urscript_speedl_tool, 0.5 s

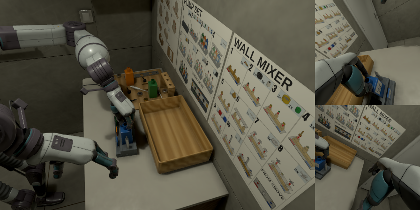R -183 501 264, 1 100 0, 99 -1 12, 119, tips 21 -14 152, 30 130 154, 6 130 154. L -128 667 576, 2 100 -1, -82 2 57, 6, tips 21 -40 153, 24 -77 154, 9 -56 78. Camera 1711, 2 69 72, 100 -2 0

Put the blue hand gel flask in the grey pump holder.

speedl(in_tool([0.000, 0.000, 0.000, 0.00, 0.00, 0.00]), a=5) # right
rq_move(0) # right
set_thumb([0.000, 0.000, 0.000]) # right
set_index([0.000, 0.000, 0.000]) # right
set_middle([0.000, 0.000, 0.000]) # right
speedl(in_tool([0.000, 0.001, 0.023, 0.00, 0.00, 0.00]), a=5) # left
rq_move(255) # left
set_thumb([0.000, 0.000, 0.000]) # left
set_index([0.000, 0.000, 0.000]) # left
set_middle([0.000, 0.000, 0.000]) # left
